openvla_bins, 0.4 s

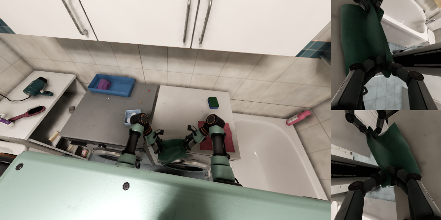R 116 219 729, -61 66 44, 15 -46 88, 2, tips 0 -9 144, 12 9 147, -12 12 145. L -26 240 716, 47 80 38, -12 48 -87, 3, tips 0 9 144, 12 -10 146, -12 -12 145. Base. Head 9 57. Camera 1642, 0 -54 -84

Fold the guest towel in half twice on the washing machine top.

128 126 133 131 130 122 0 128 129 128 128 128 128 128 128 128 128 117 139 133 128 129 0 128 128 128 128 128 128 128 128 128 128 128 128 128 128
